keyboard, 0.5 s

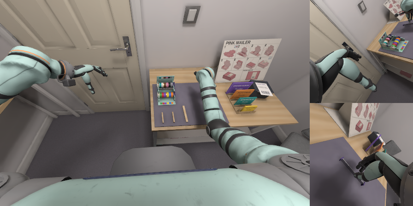R 362 567 452, -1 100 0, 98 1 18, 10, tips 13 29 105, 20 51 105, 5 51 106. L -243 336 317, 19 98 4, -30 10 -95, 81, tips 13 10 103, 18 -89 104, 3 -90 105. Base. Camera 1434, 0 84 54, 100 0 0

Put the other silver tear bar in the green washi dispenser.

R> d12 f16 s1 e6
